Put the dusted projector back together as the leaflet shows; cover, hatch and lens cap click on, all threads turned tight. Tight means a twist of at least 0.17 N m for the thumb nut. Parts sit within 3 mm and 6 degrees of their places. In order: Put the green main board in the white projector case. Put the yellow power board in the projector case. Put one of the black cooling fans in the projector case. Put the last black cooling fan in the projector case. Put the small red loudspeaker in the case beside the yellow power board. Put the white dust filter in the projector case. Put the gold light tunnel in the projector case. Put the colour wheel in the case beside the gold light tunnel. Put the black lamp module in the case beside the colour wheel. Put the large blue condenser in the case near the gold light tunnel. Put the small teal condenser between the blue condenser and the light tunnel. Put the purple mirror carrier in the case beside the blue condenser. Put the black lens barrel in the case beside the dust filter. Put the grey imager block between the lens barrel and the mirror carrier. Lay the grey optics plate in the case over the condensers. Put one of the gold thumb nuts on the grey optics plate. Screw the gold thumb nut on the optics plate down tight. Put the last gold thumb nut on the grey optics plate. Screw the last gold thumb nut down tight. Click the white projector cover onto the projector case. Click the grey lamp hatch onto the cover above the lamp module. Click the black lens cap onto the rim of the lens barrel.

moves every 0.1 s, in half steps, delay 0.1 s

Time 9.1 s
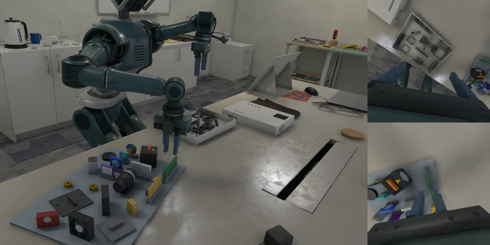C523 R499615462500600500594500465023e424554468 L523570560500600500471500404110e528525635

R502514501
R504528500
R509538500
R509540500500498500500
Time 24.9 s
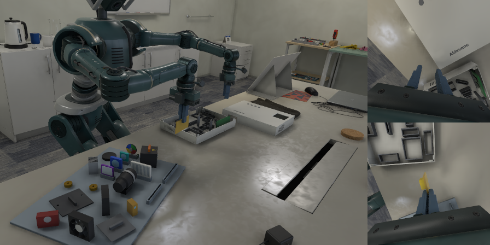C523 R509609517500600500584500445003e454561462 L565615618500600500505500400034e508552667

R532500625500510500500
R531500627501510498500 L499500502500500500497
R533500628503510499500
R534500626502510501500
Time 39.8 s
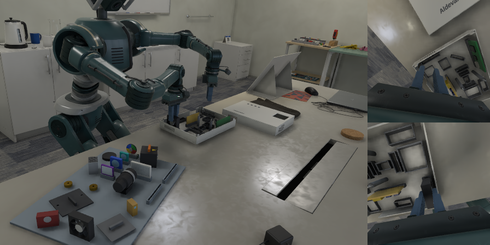C523 R499625554502600498433500426019e469575485 L541614602500600500505500400023e507552669

R500508500
hold
hold
R500504500500500500510
R500504500500500500509
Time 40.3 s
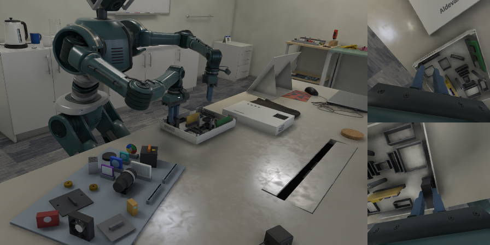C523 R499626554502600498433500426019e469575485 L541614602500600500505500400023e507552669

hold
hold
R500486500
R500454500
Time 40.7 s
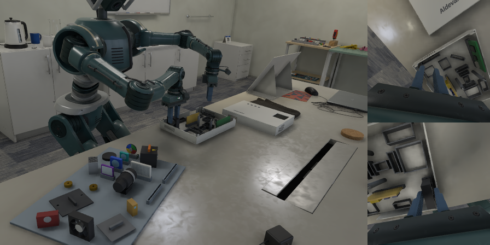C523 R499627554502600498433500426028e469575485 L541614602500600500505500400023e507552669

R510438483500504500500
R532460442500514500500
R548490403500524500540 L495500482
R550502384500528500540 L481500436e522494457
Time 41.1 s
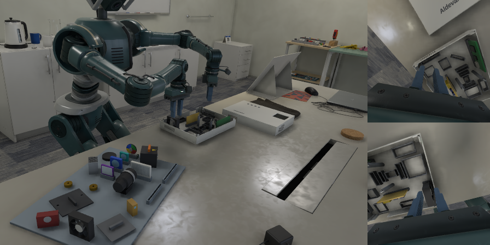C523 R503618546502600498428500430028e468571482 L541614602500600500505500400023e507552669

R545502380500526500540 L470500395
R540500377500526500535 L464500379
R531498378500526500500e455480450 L464500379
R522498378500526500500 L462500378
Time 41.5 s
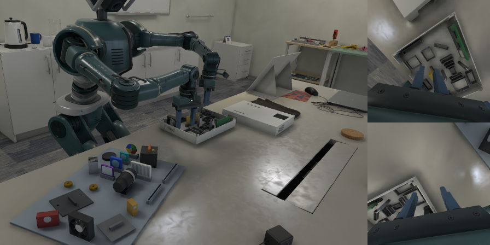C523 R512618521501600498416500446061e460569470 L535614581500600500505500400023e513552655

R514498376500524500500 L462500378
R507500373500524500500 L462502378
R500498374500524500500 L466500380
R491498374500524500500 L464498379e491502383
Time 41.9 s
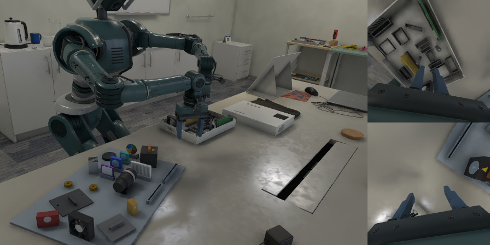C523 R515618495500600499408500461074e450566460 L527614555500600500505500400023e517553633

R483498375500524500500 L464500379e481500381
R477498374500524500500 L465500377e470502380
R471498378498524499500 L465500386e463500386
R463498381498524499500 L472500405
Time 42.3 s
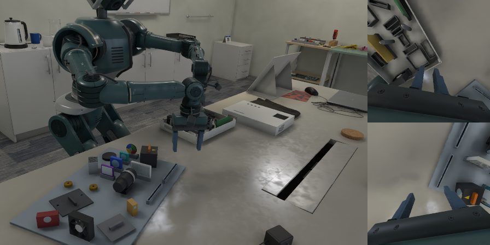C523 R512617469500600499402500478074e439563453 L520614530499600500505500400023e513553608

R456496382500522500500 L481498432
R450496386500522500500 L491498467
R443498387500522500500
R436498391500522500500 L502502501
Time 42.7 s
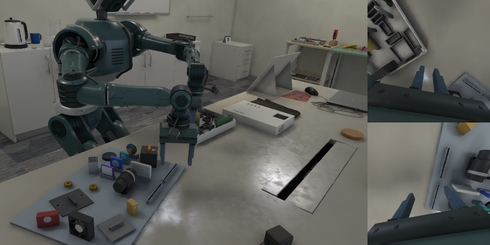C523 R502617444500600499400500494074e428562448 L516614518500600500505500400023e507554593

R431498393500522500500e449484487
R426498399500522500500e448480489
R422498404498522499500
R416498405498522499500
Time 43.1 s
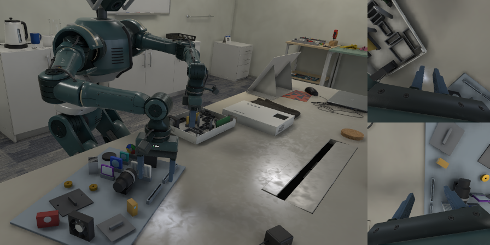C523 R487616422500600500401500510074e417559446 L516614518500600500505500400023e507553593

R412500410500522500500
R405498416500522500500
R400498422500520500500
R397498427500520500500
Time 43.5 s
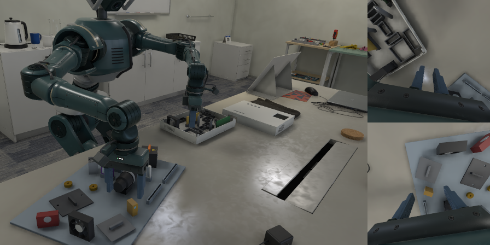C523 R468616403500600499403500526074e406557444 L517614518500600500505500400023e507553593

R403498433500518500500
R418498444500516500500
R442498459500512500500
R470500479
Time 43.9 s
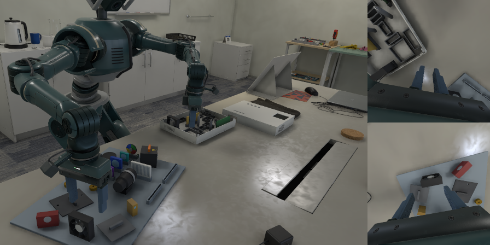C523 R450616390501600500407501538074e398555444 L516614518500600500505500400023e507553593

hold
hold
R499522502499500502500
R499544502497500501500
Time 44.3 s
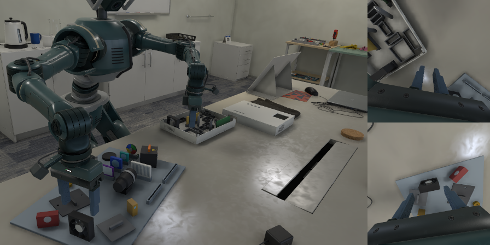C523 R447616388501600500408501539074e397554445 L517614518500600500505500400023e507553593

R499556502
R500552500499500502500
R500534500
hold
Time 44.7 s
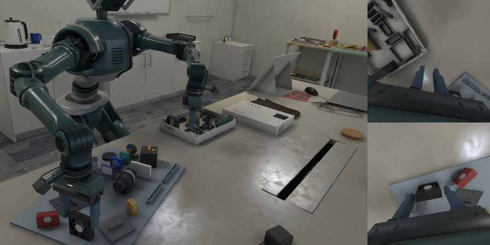C523 R447627389499600499408500539074e398557445 L516614518500600500505500400023e507553593

hold
R500500500500500500496
R500500500
R500500500500500500496
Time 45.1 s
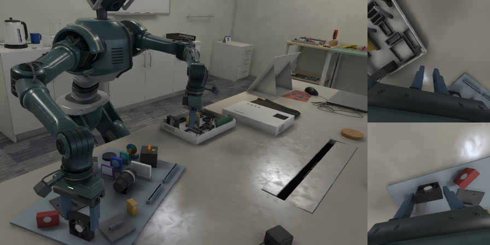C523 R447627389499600499408500539070e399557445 L516614518500600500505500400023e507553593

hold
R500500500500500500496
hold
R500500500500500500496
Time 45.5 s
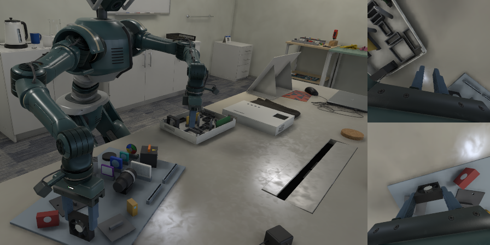C523 R447627389499600499408500539062e399557445 L517614518500600500505500400023e507553593

hold
R500500500500500500496
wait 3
R500464500500500500506 L504500548
R507434503500498500500 L508500596
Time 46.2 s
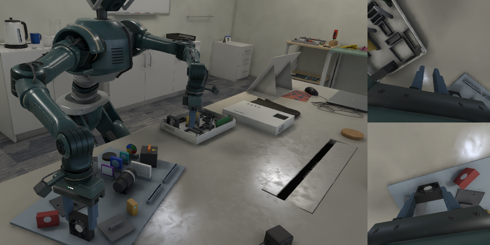C523 R447627389499600499408499539059e399557445 L516614519500600500505500400023e507553593

R546428524500490500500 L510498624
R589452542500482500500 L509500621
R611472554500478500500 L508502619e524494619
R612482562500476500500 L509502621e514492617
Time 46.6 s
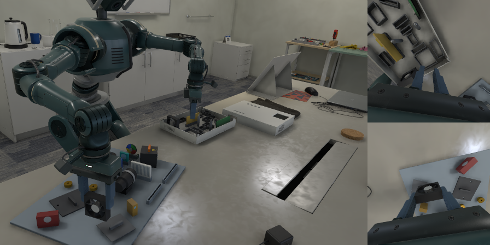C523 R459615394499600499405500531059e401556444 L518614543500600499505499400023e515554616

R609490569501476498500 L509500621e505488617
R609498573501476498500 L509502621
R603502577500476500500 L508500619
R602500583500476500500 L507500621
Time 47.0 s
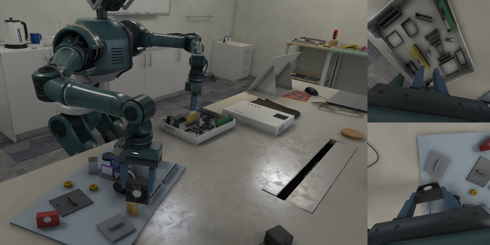C523 R482613409500600499401500514059e413558445 L520615568500600499505499400023e516552640

R596500587500476500500e567506514 L507500621
R591502593501474498500e564504515 L509500617
R584502599501474498500e563504516 L508500601
R580502604500474500500 L506500578
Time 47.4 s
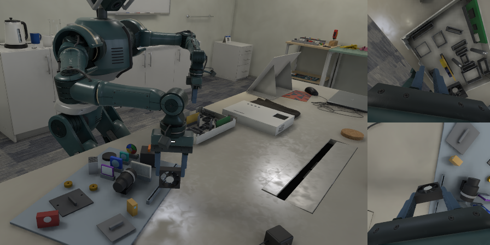C523 R502613428500600499400500496059e427559448 L522615592500600499505499400023e509552664

R577500605500476500500 L502500543
R572502606500476500500
R565502612503476499500
R558502616503474499500
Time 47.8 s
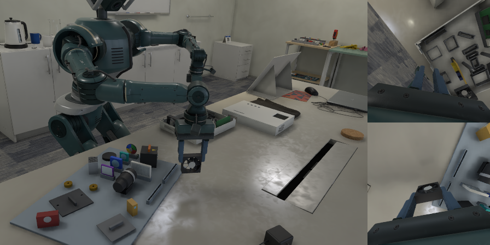C523 R517613450500600499402500478059e440561453 L522614600500600500505500400023e504551673

R550500619501474498500
R547500621500474500500
R540502622500476500500
R534502624500474500500
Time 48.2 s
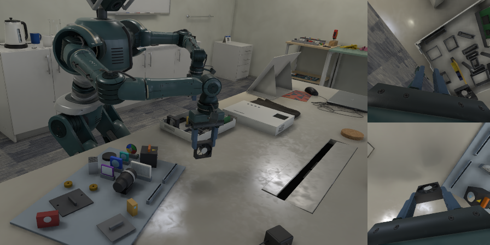C523 R527613476501600499408500460059e451562461 L522614600500600500505500400023e504551673

R526502627502474501500
R519500628502474501500
R511500631500474500500
R508500630501474498500
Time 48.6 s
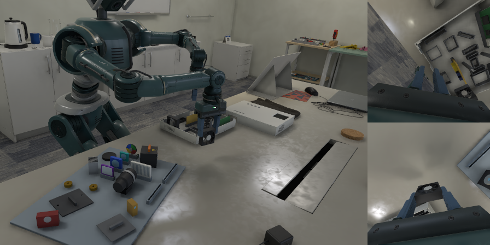C523 R532614502500600500417500444059e462564471 L522615600500600500505500400023e504551673

R501502629503474499500
R496504626502474501500
R490512606500478500500
R490516582500484500500
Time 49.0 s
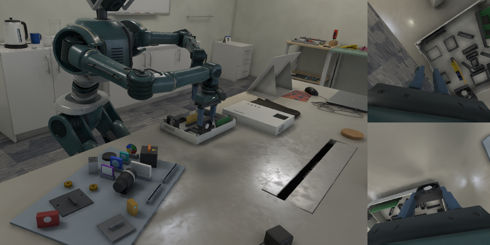C523 R532614529500600500429500429059e470565482 L522615600500600500505500400023e504551673

R492514545
hold
R500500500
hold
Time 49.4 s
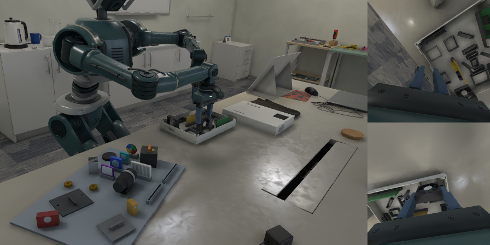C523 R531617537501600500433500426059e473566488 L522615600500600500505500400023e504551673

R500502500
R501510498498498499500
R499522497496498498500
R501526498496498498500
R500524500
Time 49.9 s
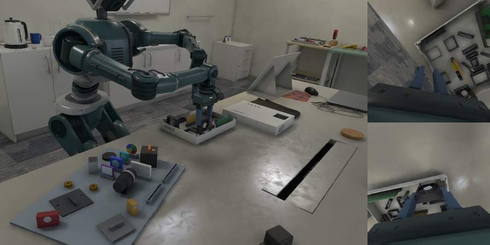C523 R531619537501600499433500425059e473567488 L522615600500600500505500400023e504551673

R500514500
hold
hold
hold
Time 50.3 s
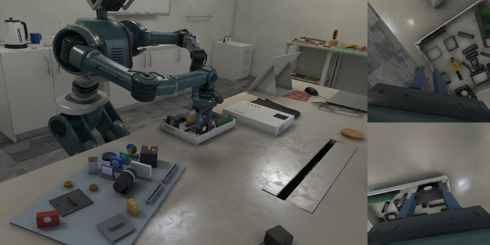C523 R531622537502600498434500425059e473569488 L522615600500600500505500400023e504551673

R500500500
R500504500
R500506500
R500510500
R500510500
R498512499
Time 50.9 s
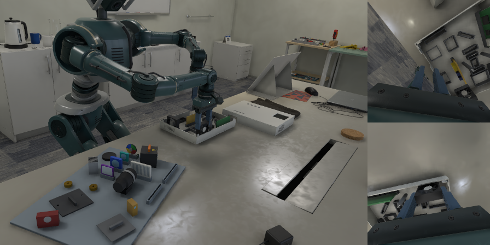C523 R531623537502600498434500425059e473569488 L522615600500600500505500400023e504551673

R500516500
R501516498
R500512500
hold
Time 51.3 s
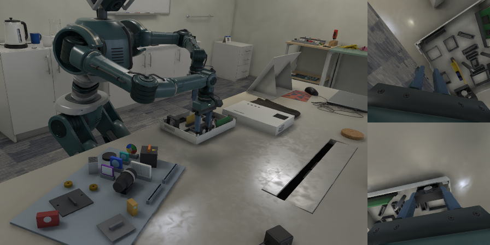C523 R531626537501600498434500425059e472570489 L522615600500600500505500400023e504551673

hold
R500502500500502500510
R500502500500502500509
hold
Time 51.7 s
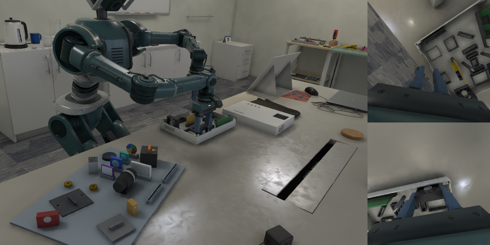C523 R531627537501600498434500425065e472571489 L522615600500600500505500400023e504551673

R500500500
R500498500
R500472500
R499440497 L499500497
R485444462 L498500462
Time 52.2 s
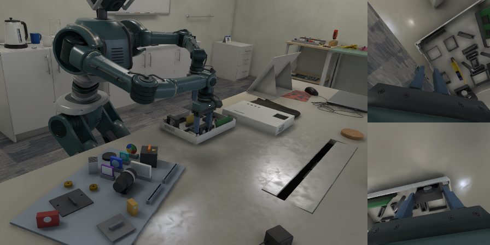C523 R531625537501600498433500426068e472570488 L522615600500600500505500400023e504551673

R466474418500502500496 L495500416
R452496385500506500500 L492500386e548498397
R450500381502506501500 L491498379e543498385
R450498386502506501500 L491498383e533500383
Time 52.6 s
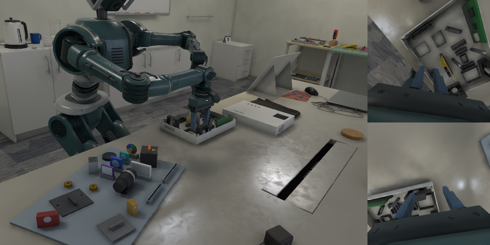C523 R525618522502600498432500427068e465567476 L521615585500600500505500400023e511552660

R451500384499506502500 L490500380e523506385
R451500384499506502500 L492500381e513506387
R450500386499506502500 L492498381e504504383
R451500384502506501500 L492498381e495504383
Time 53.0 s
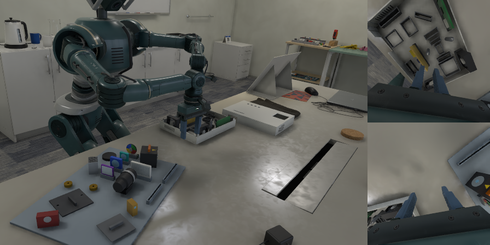C523 R515618498501600499429500430064e449566460 L520614561500600500505500400023e517552636

R451498384502506501500 L492500381e486500383
R451498384500506500500 L492500381
R452498387500504500500 L493498382
R452498385500504500500 L493498397
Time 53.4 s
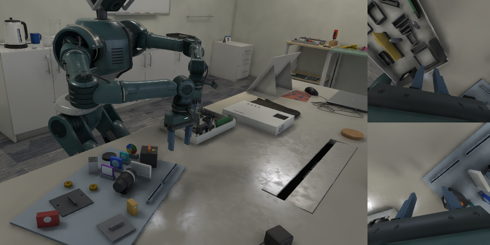C523 R505617474501600500426501433064e432563450 L518614536499600501505501400023e514553611

R452500387499506502500 L496498419
R456500400499506502500 L499500451
R465498419500504500500 L500500480
R480498453500502500500
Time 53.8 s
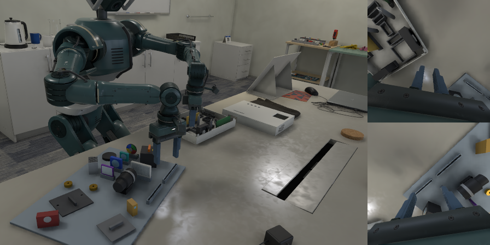C523 R495617451500600500423500436064e419561446 L516614518499600500505501400023e507554593

R493500481
hold
hold
hold
